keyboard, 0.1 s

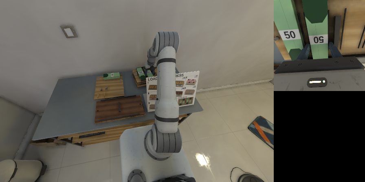R 126 657 707, 0 100 0, 96 0 28, 61. Base. Head -10 53. Camera 755, 0 80 60, 100 0 0

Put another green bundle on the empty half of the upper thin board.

> r11
